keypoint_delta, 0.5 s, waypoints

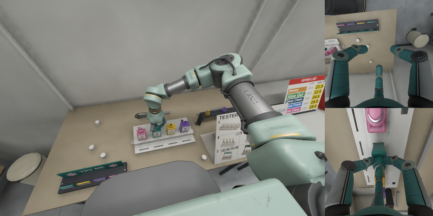R -34 566 366, 0 100 0, 36 0 93, 24, tips 0 -19 146, 18 10 146, -17 11 146. L -512 296 129, 0 100 -1, -80 0 -60, 58, tips 0 37 147, 32 -18 146, -33 -18 147. Base. Head -12 48. Camera 1519, 0 74 67, 100 0 0

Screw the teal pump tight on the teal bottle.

R501501501486500538511500460t500516493i480489489m517489490 L500500500497500497504500503t500500499i501501500m499500500 B500500500
